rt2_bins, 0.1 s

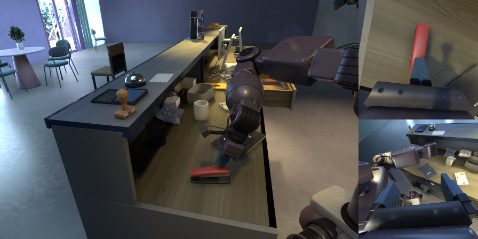R 381 -85 530, 5 92 -39, 100 -8 -5, 94. L 273 561 80, 20 35 -92, 87 -49 0, 0. Camera -241 932 550, 82 -37 -44, -43 -90 -4

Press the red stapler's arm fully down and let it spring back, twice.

0 128 128 128 128 128 128 0 128 128 128 128 128 128 254
